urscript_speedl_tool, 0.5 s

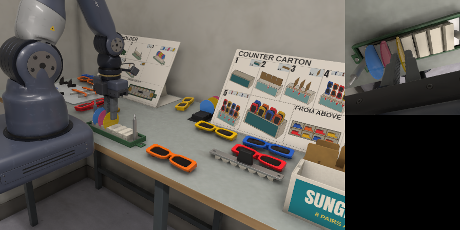R -179 317 818, 0 100 1, 80 0 -60, 12. Base. Camera 1180, 2 35 94, 100 -5 0

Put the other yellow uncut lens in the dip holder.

speedl(in_tool([0.044, 0.014, -0.125, 0.00, 0.01, 0.17]), a=5)
rq_move(227)
set_base([0.000, 0.000, 0.000])
